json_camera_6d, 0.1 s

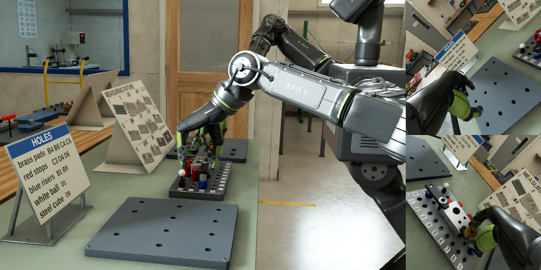R 29 29 1275, -2 98 22, -98 3 -21, 25, tips 15 27 124, 23 66 126, 6 67 125, -10 43 56, -22 42 51. L -10 58 831, -2 97 22, 95 9 -31, 28, tips 15 -17 124, 15 -77 125, 6 -43 75, -10 -40 66, -22 -39 60. Base. Camera 399, 2 -97 -22
{"right": {"position": [0.029, 0.029, 1.275], "rotation": [0.212, 0.219, -0.952, -0.977, 0.029, -0.211], "gripper": 0.025, "thumb": [0.015, 0.027, 0.124], "index": [0.023, 0.066, 0.126], "middle": [0.006, 0.067, 0.125], "ring": [-0.010, 0.043, 0.056], "little": [-0.022, 0.042, 0.051]}, "left": {"position": [-0.010, 0.058, 0.831], "rotation": [0.320, -0.204, 0.925, 0.947, 0.089, -0.308], "gripper": 0.028, "thumb": [0.015, -0.017, 0.124], "index": [0.015, -0.077, 0.125], "middle": [0.006, -0.043, 0.075], "ring": [-0.010, -0.040, 0.066], "little": [-0.022, -0.039, 0.060]}, "base": [0.000, 0.000, 0.000]}

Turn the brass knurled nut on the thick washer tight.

{"right": {"position": [0.029, 0.030, 1.273], "rotation": [-0.255, 0.209, -0.944, -0.967, -0.075, 0.244], "gripper": 0.010, "thumb": [0.017, 0.041, 0.121], "index": [0.022, 0.058, 0.124], "middle": [0.006, 0.060, 0.122], "ring": [-0.011, 0.042, 0.056], "little": [-0.021, 0.041, 0.052]}, "left": {"position": [-0.010, 0.058, 0.831], "rotation": [0.319, -0.204, 0.926, 0.947, 0.088, -0.307], "gripper": 0.028, "thumb": [0.015, -0.017, 0.124], "index": [0.016, -0.078, 0.125], "middle": [0.006, -0.043, 0.075], "ring": [-0.010, -0.040, 0.066], "little": [-0.021, -0.039, 0.060]}, "base": [0.000, 0.000, 0.000]}
